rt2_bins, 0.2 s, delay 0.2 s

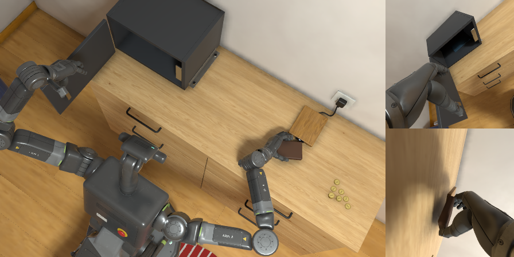R 628 -421 17, 40 -74 -54, 88 47 0, 74, tips 15 4 126, 21 94 126, 4 93 125, -12 92 122, -27 93 108. L 289 367 299, 0 0 -100, -100 0 0, 96, tips 15 12 123, 21 -106 124, 4 -106 125, -13 -107 122, -28 -104 102. Camera -43 -339 1585, 31 18 -93, 56 -83 3

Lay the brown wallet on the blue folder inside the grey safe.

0 128 129 128 128 128 128 102 128 128 128 128 128 128 128 128 128 128 128 128 128 128 128 128 128 128 128 128 128 0 128 128 128 128 128 128 128 128 128 128 128 128 128 128 128
